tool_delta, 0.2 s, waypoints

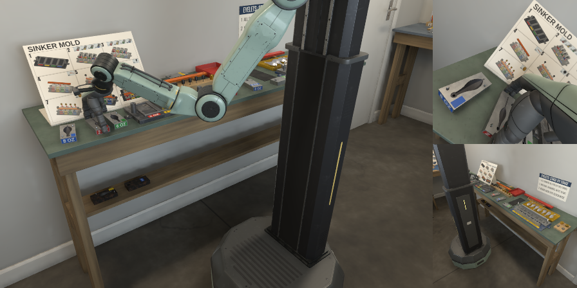R -433 537 1114, -1 100 1, -61 -1 79, 115, tips 19 -12 147, 31 125 149, 9 126 150, -13 49 80. Base. Camera 1420, 0 49 87, 100 1 0

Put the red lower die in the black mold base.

R500500500500500500493t500509502i500495501m500496500r500500500 B500500500
